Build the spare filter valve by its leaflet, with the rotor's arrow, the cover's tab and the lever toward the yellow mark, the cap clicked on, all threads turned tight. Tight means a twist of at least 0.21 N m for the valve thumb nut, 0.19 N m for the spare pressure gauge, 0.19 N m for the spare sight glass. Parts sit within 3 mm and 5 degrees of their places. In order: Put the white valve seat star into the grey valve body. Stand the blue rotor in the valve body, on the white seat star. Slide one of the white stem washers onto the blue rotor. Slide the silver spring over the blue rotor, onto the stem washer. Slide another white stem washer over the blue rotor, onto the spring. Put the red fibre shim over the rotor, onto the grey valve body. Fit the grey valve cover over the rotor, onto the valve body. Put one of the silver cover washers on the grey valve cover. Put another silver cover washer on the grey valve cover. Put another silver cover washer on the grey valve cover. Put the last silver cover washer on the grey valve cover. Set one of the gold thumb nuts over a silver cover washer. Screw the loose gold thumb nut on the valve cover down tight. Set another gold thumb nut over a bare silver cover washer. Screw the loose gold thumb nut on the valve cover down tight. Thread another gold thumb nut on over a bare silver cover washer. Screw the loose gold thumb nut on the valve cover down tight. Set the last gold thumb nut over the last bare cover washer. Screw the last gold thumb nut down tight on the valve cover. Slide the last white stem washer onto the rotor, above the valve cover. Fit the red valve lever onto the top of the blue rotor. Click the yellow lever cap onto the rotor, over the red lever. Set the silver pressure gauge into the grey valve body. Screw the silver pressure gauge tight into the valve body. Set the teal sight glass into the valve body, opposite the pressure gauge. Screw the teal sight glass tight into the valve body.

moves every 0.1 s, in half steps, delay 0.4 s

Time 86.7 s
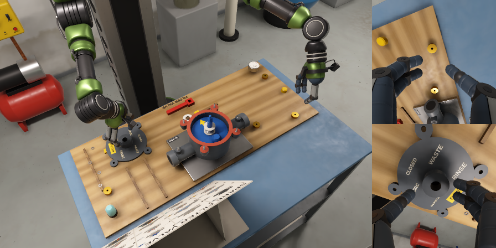C552 R434712400500600500451500413060t500461645i512538646m488537646e403627463 L599693424500600500511500401036t500527646i512474646m488475646e535612497

Rt500505500i500495500m500495500
Rt500505500i500495500m500495500
Rt500499500i500495500m500495500
Ri500495500m500495500
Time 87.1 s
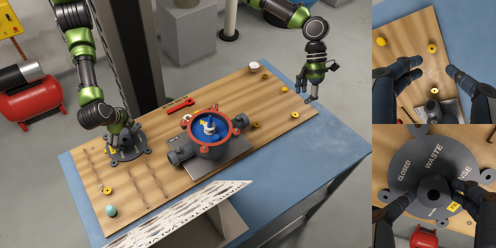C552 R433719399500600500451500413052t500465645i512534646m488534646e404627460 L599693424500600500511500401036t500527646i512474646m488475646e535612497

Rt500501500i500500501m500501500
Rt500508499i500497499m500497499
R499494502500502500500t500514497i500492498m500492498
R502468501500512500500t500517495i500488496m500488497
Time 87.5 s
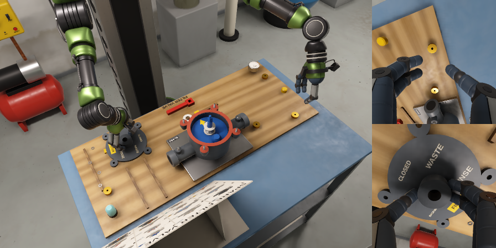C552 R434719400500600500451500413044t500468646i512529647m488529646e404627460 L599693424500600500511500401036t500527646i512474646m488475646e535612497

R508438501500524500500t500515496i500488497
R521420502500534500500t500515496i500487497m500487497
R536418506501538498500
R552426506501542498500
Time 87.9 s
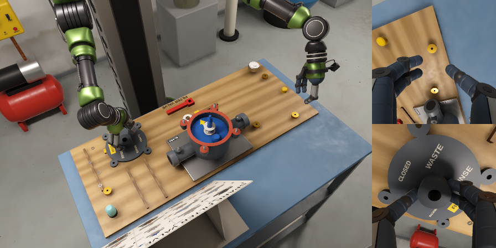C552 R434718399500600500450500414041t500470645i512528647m488528646e404627460 L599693424500600500511500401036t500527646i512474646m488475646e535612497

R561434505500542500500
R568440503500542500500
R569444504500542500500
R569444504501542498500
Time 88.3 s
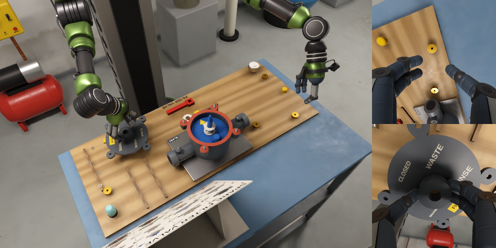C552 R438705400500600500433500426040t500471645i512528647m488528646e403628467 L599693424500600500511500401036t500527646i512474646m488475646e535612497

R569444506499542497500
R569444506499542497500
R569444506499542497500
R569444504501542498500
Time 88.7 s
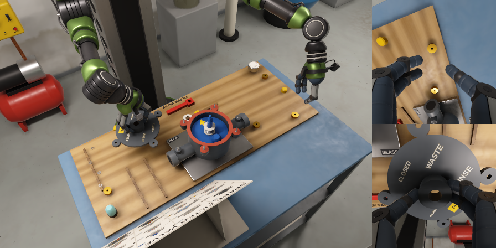C552 R449696400499600500417499444040t500471645i512528647m488528646e403628470 L599693424500600500511500401036t500527646i512474646m488475646e535612497

R568446503500542500500
R568448503500542500500
R567450505498542499500
R565452504499542497500
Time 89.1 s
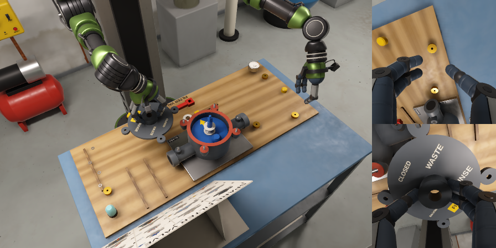C552 R463685401500600500404500471040t500471645i512528647m488528646e403628471 L599693424500600500511500401036t500527646i512474646m488475646e535612497

R562456506499542497500
R561464505501542498500
R556474505500542500500
R548492504500540500500
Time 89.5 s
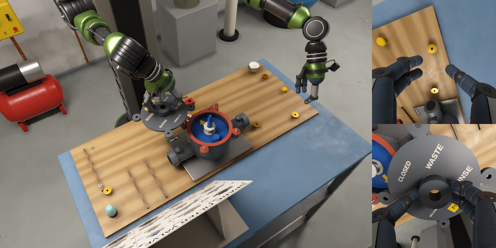C552 R476676401499600500400499497040t500471645i512528647m488528646e405628469 L599693424500600500511500401036t500527646i512474646m488475646e535612497

R535508503498534499500
R521512502499522497500
hold
hold
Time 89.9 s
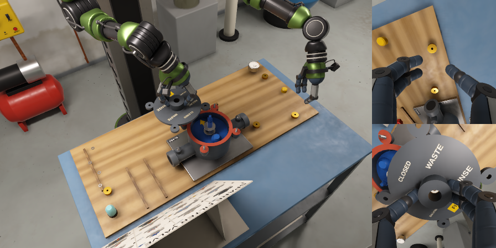C552 R487670402499600500403500524040t500471645i512528647m488528646e409627467 L599693424500600500511500401036t500527646i512474646m488475646e535612497

hold
hold
hold
hold
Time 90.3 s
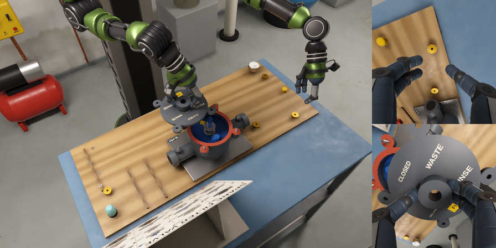C552 R491672402500600500407500536040t500471645i512528647m488528646e411627466 L599693424500600500511500401036t500527646i512474646m488475646e535612497

R496498500500502500500
hold
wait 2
R529496492499500502500
R564494480501500503500
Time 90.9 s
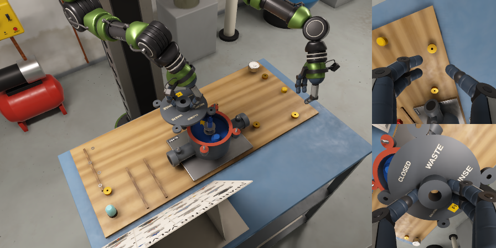C552 R491672402500600500407500536040t500471645i512528647m488528646e411627466 L599693424500600500511500401036t500527646i512474646m488475646e535612497

R596494470501500503500
R604498466501502503500
R583514475
R552534484
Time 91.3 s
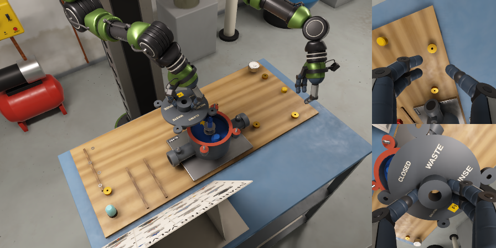C552 R494672401500600500407500537040t500471645i512528647m488528646e411627466 L599692424500600500511500401036t500527646i512474646m488475646e535612497

R521552496500500500500
R504558500
R495556502
R495548502
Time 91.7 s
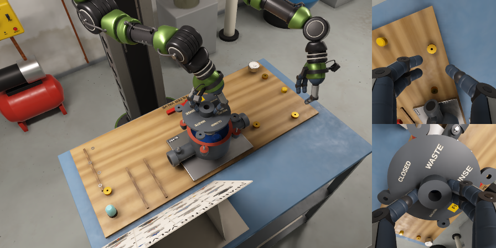C552 R511674395498600501407497537040t500471645i512528647m488528646e426622456 L600693424500600500511500401036t500527646i512474646m488475646e535612497

R497542503
R497536501
R497522501
hold
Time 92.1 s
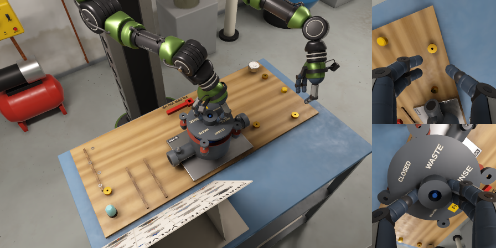C552 R513684395497600501407497537040t500471645i512528647m488528646e429621454 L599693424500600500511500401036t500527646i512474646m488475646e535612497

hold
hold
hold
Rt500511498i500490498m500490498
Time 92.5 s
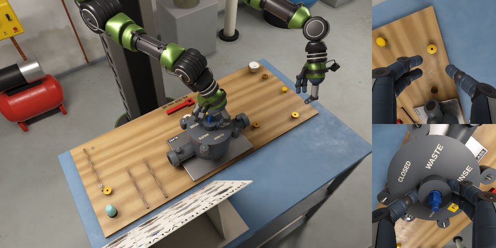C552 R513690395497600501407497537040t500471645i512528647m488528646e429621454 L599693424500600500511500401036t500527646i512474646m488475646e535612497

R497496501t500504499i500497499m500496499
Rt500499500i500501500m500501500
R497492501t500498500i500502500m500502500
R497468501t500497500i500503500m500503500
R497440501t500496500i500504500m500504500
R497426503t500493500i500507500m500507500
R497432503t500495500
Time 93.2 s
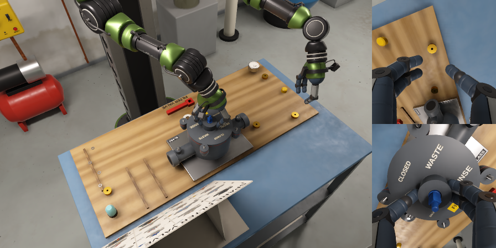C552 R513690395498600501407498537042t500470645i512529647m488529647e429621454 L599693424500600500511500401036t500527646i512474646m488475646e535612497

R497456503
hold
hold
hold
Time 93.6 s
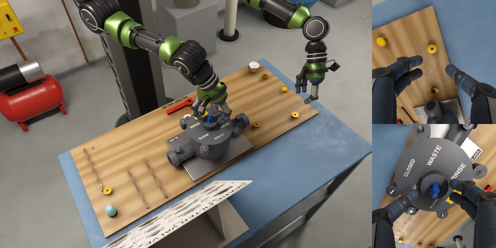C552 R513682395498600500407498537051t500465645i512533647m488533647e428621454 L599693424500600500511500401036t500527646i512474646m488475646e535612497

Rt500499501
Rt500494502i500506501m500506501
Rt500483504i500517503m500517503
Rt500475502i500527502m500527502
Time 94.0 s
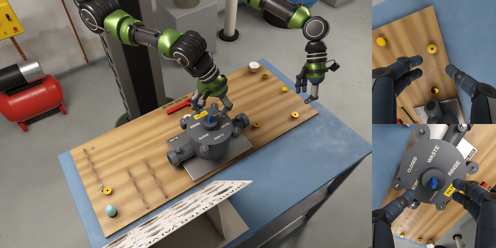C552 R513676396498600501407498537057t500462645i512537647m488537647e428621454 L599693424500600500511500401036t500527646i512474646m488475646e535612497

Rt500471498i500527499m500527499
Rt500479497i500521497m500520497
Rt500487497i500512497m500512497
Rt500495499
hold
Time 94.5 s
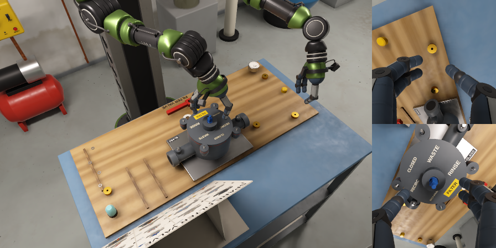C552 R513676396498600501407497537089t500447649i512552650m488552650e428621454 L599693424500600500511500401036t500527646i512474646m488475646e535612497

R494500500t500504500i500496500m500496500
R474506496t500512500i500488500m500488500
R447516492498502499500i500488500m500488500
R416528488498504499500t500511500i500489500m500489500
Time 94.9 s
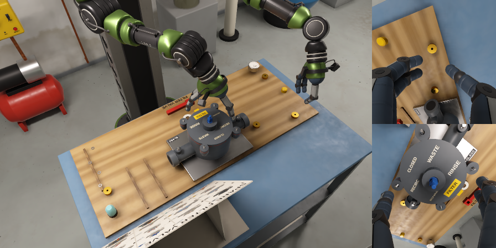C552 R513676396498600501407497537126t500425645i512573647m488573646e428621454 L599693424500600500511500401036t500527646i512474646m488475646e535612497

R394536485496506499500t500511500i500489500m500489500
R382540483497506497500t500511500i500489500m500488500
R377542483497506497500t500511500i500489500m500488500
R377542483496506499500t500511499i500489497m500488496
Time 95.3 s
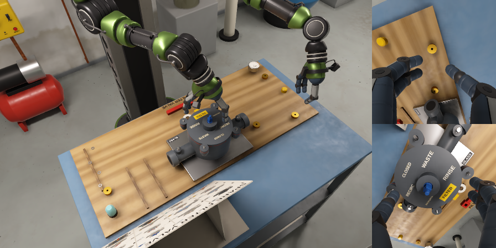C552 R507678394498600500408498538108t500436646i512561647m488561647e426622455 L599693424500600500511500401036t500527646i512474646m488475646e535612497

R379544484t500511495i500489493m500488491
R380544482498506499500t500511490i500488487m500487485
R380542482496506499500t500513485i500488487m500488488
R378542481496506499500t500512488i500489490m500489492
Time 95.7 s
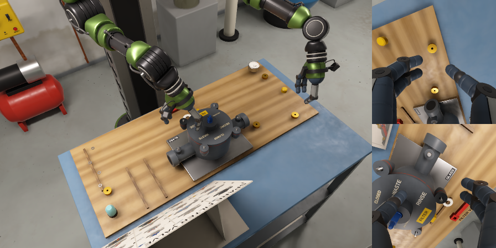C552 R486686391500600498409500541082t500449646i512549647m488548647e413626462 L599693424500600500511500401036t500527646i512474646m488475646e535612497

R377544483496506499500t500511493i500489495m500490497
R379544484498506499500t500510497i500490498m500489499
R379544484498506499500t500512499i500488500m500489500
R380542482496506500500t500510500i500495500m500495500
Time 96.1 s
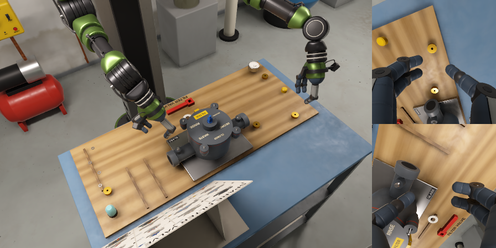C552 R465694388501600497411502545050t500465634i512532633m488531632e404628470 L599693424500600500511500401036t500527646i512474646m488475646e535612497

R380542482496506500500t500505500i500495500m500496500
R379544484496506499500t500501500i500499500
R380544482496506499500t500504498i500495499m500495499
R380544482t500502499i500499499m500499499
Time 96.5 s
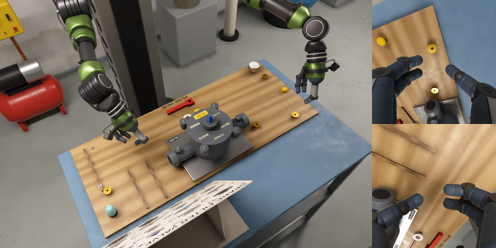C552 R443702384502600496412504548024t500478629i512520631m488519631e400628475 L599693424500600500511500401036t500527646i512474646m488475646e535612497

R382544483497506501500t500505498i500497499m500497499
R396542486498506499500t500500501i500500501m500501500
R416536488t500499501i500500501m500501501
R448524494
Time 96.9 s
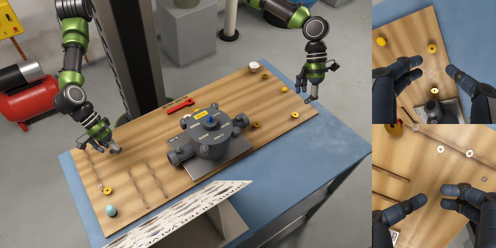C552 R421710381503600493414506551016t500483629i512516630m488515630e400628476 L599693424500600500511500401036t500527646i512474646m488475646e535612497

hold
hold
hold
hold
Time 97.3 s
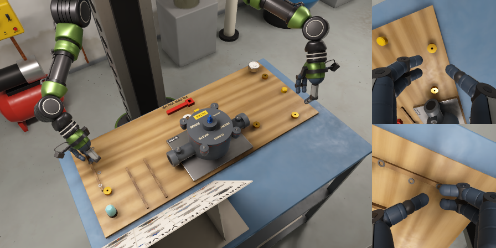C552 R403718378504600492416507553015t500484629i512516631m488515630e399628470 L599693424500600500511500401036t500527646i512474646m488475646e535612497

hold
hold
R502498501
hold
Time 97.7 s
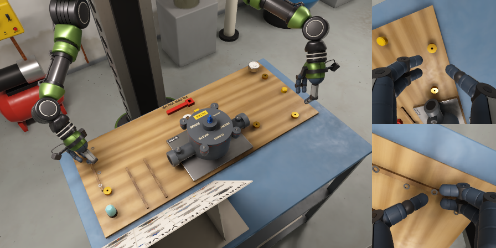C552 R402718378503600492416507553016t500483629i512516631m488516631e399628469 L599693424500600500511500401036t500527646i512474646m488475646e535612497

hold
R499500502
hold
hold
R497522503498502499500
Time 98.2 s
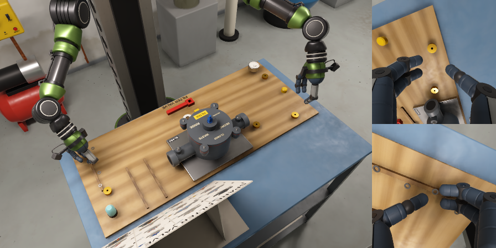C552 R402718378503600492416507553016t500483629i512516631m488516631e399628469 L599693424500600500511500401036t500527646i512474646m488475646e535612497

R499544504
R499540504
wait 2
R499504504
Rm500502502
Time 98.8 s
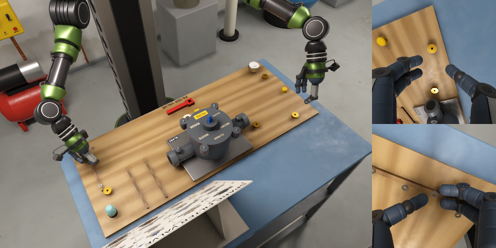C552 R402722378503600492416507554016t500483629i512516631m488516631e399628467 L599693424500600500511500401036t500527646i512474646m488475646e535612497

Rt500504501i500496500m500498502
Ri500495500m500497502
Rt500505500i500495500
Rt500505500i500495500m500496501
Rt500505500i500495500m500496501
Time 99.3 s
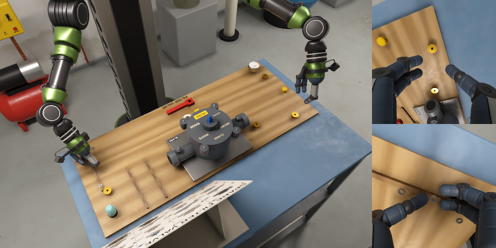C552 R402724378503600491416507554015t500483629i512516631m488515629e398627466 L599693424500600500511500401036t500527646i512474646m488475646e535612497

Rt500505500i500495500m500496501
Rt500504501i500495500m500496501
Rt500500499i500500499m500499500
Rt500501499i500501499
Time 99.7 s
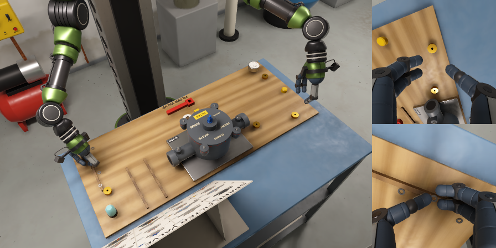C552 R402724378503600491416508554004t500489629i512510631m488511630e398627466 L599693424500600500511500401036t500527646i512474646m488475646e535612497

hold
hold
hold
R514476503499498502500
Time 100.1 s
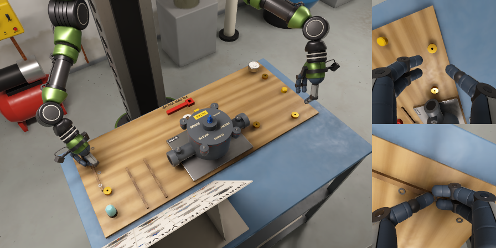C552 R402724378503600491416508554000t500490629i512506630m488509630e398627466 L599693424500600500511500401036t500527646i512474646m488475646e535612497

R531450504
R565438504500496500500i500499500
R594446507
R615456507500496500500m500498499
R620460507500496500500
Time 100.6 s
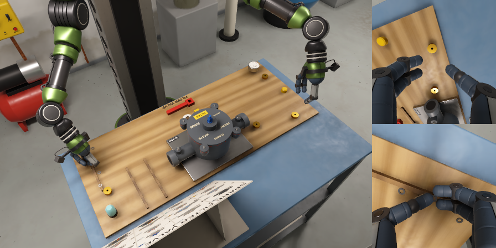C552 R402723378503600492416507554001t500491629i512507630m488510630e399628467 L599693424500600500511500401036t500527646i512474646m488475646e535612497

R621460505
R619460504499496497500
R619460504499496497500
R618460506499496497500
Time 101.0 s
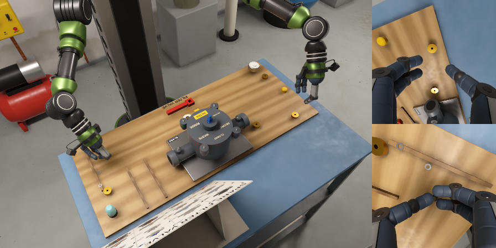C552 R417713379503600492415507552000t500491629i512506630m488510631e400628473 L599693424500600500511500401036t500527646i512474646m488475646e535612497

R620460507501496498500
R620460507501496498500
R621460505501496498500
R618460506499496497500
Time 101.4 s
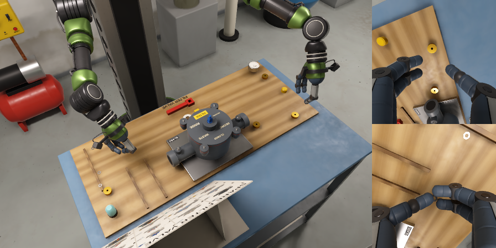C552 R440706379503600492414507550000t500491629i512506630m488510631e401628473 L599693424500600500511500401036t500527646i512474646m488475646e535612497

R618460506499496497500
R618460506501496498500
R620460507500496500500
R620460507500496500500
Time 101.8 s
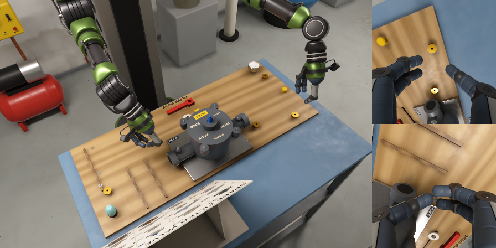C552 R462699380503600492412507548000t500491629i512506630m488510631e404628468 L599693424500600500511500401036t500527646i512474646m488475646e535612497

R620460507501496498500
R618462506501496498500
R620466507501496498500
R620472507500494500500
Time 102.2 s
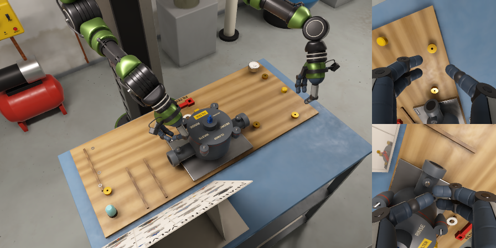C552 R484692381503600492411507546000t500491629i512506630m488510631e412626461 L599693424500600500511500401036t500527646i512474646m488475646e535612497

R623484506
R616500506499494497500
R590526506
R556544505
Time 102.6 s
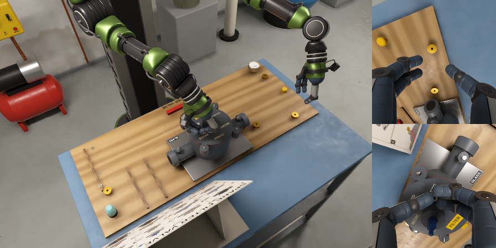C552 R506686382504600492410507544000t500491629i512506630m488510631e425622453 L599693424500600500511500401036t500527646i512474646m488475646e535612497

R523538503
R506518502
hold
R495498502500498500500
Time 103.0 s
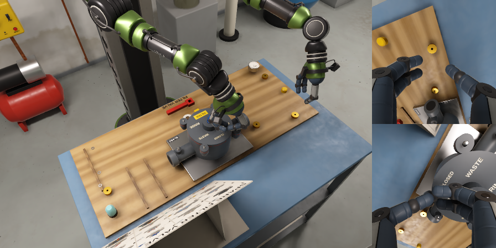C552 R527686383504600492409507541000t500491629i512506630m488510631e441613446 L599693424500600500511500401036t500527646i512474646m488475646e535612497

hold
hold
R507502516
R514504529
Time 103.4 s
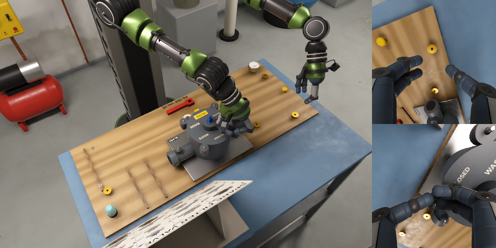C552 R531691383505600492409507540000t500491629i512506630m488510631e445610443 L599693424500600500511500401036t500527646i512474646m488475646e535612497

R515504532
R510502523
R504502512
R500504504
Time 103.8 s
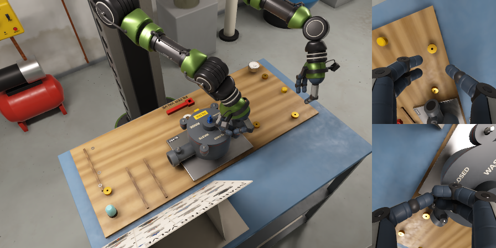C552 R531691384504600492408507540000t500491629i512506630m488510631e445610444 L599693424500600500511500401036t500527646i512474646m488475646e535612497

R497508501
R496510500
hold
hold
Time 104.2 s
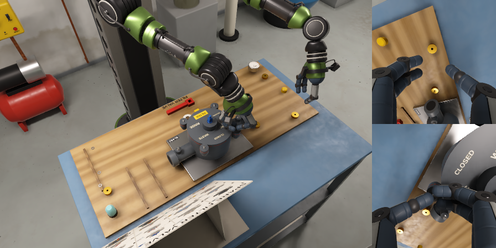C552 R534692388504600492408507540000t500491629i512506630m488510631e447610445 L599693424500600500511500401036t500527646i512474646m488475646e535612497

hold
hold
hold
hold
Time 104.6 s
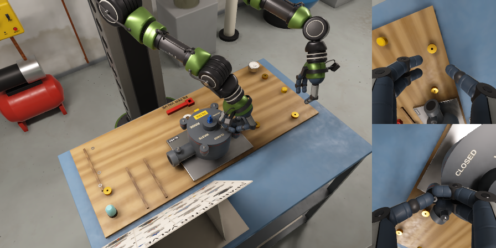C552 R534694388504600492408507540000t500491629i512506630m488509630e447609445 L599693424500600500511500401036t500527646i512474646m488475646e535612497

R495498502
hold
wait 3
Rt500501500m500501500
Rt500498500i500502500m500502500
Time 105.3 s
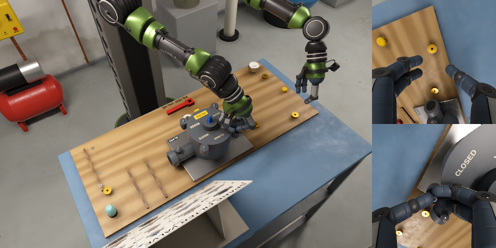C552 R534694388504600492408507540000t500491629i512506630m488509630e447609445 L599693424500600500511500401036t500527646i512474646m488475646e535612497

Rt500497500i500503500m500503500
Rt500495500i500505500m500504500
Rt500494500i500508500m500506500
Rt500495500
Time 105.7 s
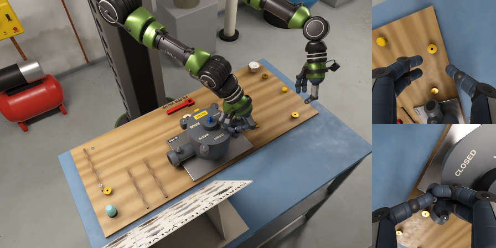C552 R534694388504600492408507540000t500491629i512506630m488509630e447609445 L599693424500600500511500401036t500527646i512474646m488475646e535612497

Ri500505501
hold
hold
R497484501
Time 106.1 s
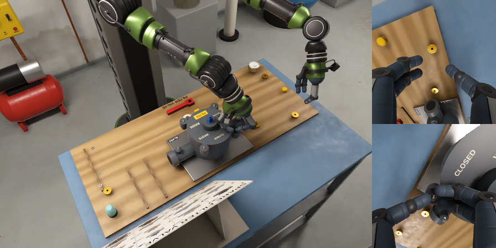C552 R534694389504600492408507540009t500486629i512511630m488513630e447610445 L599693424500600500511500401036t500527646i512474646m488475646e535612497

R497462501
R496456500
R495468502
hold
hold
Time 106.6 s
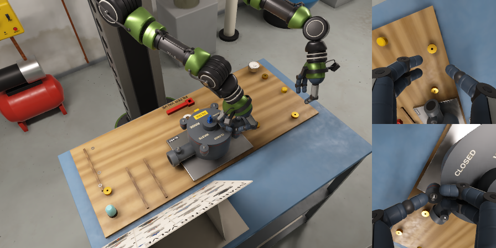C552 R534694388504600492408507540016t500483629i512516631m488516630e447610445 L599693424500600500511500401036t500527646i512474646m488475646e535612497

hold
hold
hold
R484466496500502500500
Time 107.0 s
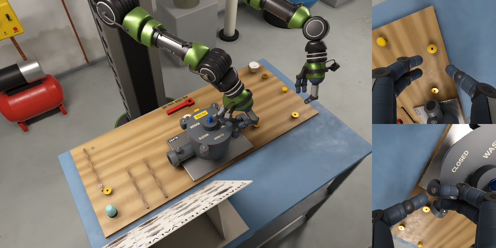C552 R533688389504600492408507540016t500483629i512516631m488516630e445611447 L599693424500600500511500401036t500527646i512474646m488475646e535612497

R467438491
R432438481500504500500
R400462475500506500500
R379494469
R373516467500504500500
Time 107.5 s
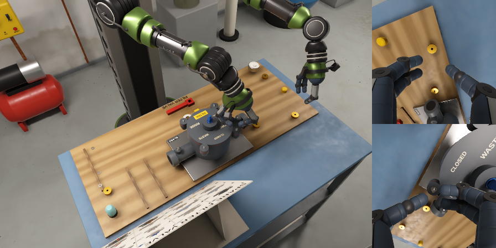C552 R532685388504600492409507540016t500483629i512516631m488516630e444612447 L599693424500600500511500401036t500527646i512474646m488475646e535612497

R376530465502504501500
R378538466502506501500
R380544467
R381546470500504500500
